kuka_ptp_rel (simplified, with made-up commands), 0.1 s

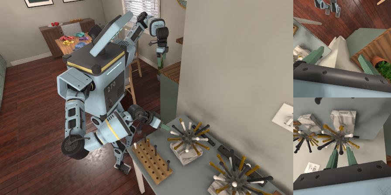R joints 71 54 -60 117 57 -61 -2, 528 -193 1075, 62 37 -69, -75 55 -37, 26. L joints -12 128 40 120 126 -83 48, 340 291 1216, 0 0 -100, 0 100 0, 110. Torso joints 508. Base. Camera 678 -714 1742, -34 69 -64, 92 39 -6

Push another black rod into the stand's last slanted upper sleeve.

R: PTP_REL {A1 -3.30, A2 2.80, A3 0.58, A4 1.24, A5 -0.07, A6 3.13, A7 2.52}
R: GRIP(24.9)
